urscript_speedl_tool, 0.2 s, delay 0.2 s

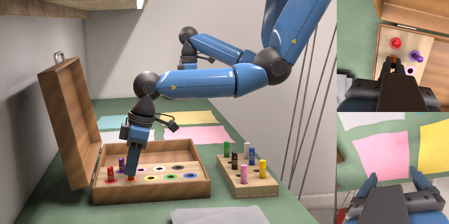R 74 288 1592, 0 100 0, -8 0 100, 94. L -115 376 1007, -26 97 -2, -7 0 100, 16. Base. Camera 449, -1 22 98, 100 4 0

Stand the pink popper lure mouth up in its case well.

speedl(in_tool([0.000, 0.000, 0.000, 0.00, 0.00, 0.00]), a=5) # right
rq_move(0) # right
speedl(in_tool([0.000, 0.000, 0.000, 0.00, 0.00, 0.00]), a=5) # left
rq_move(158) # left
set_base([0.000, 0.000, 0.00])
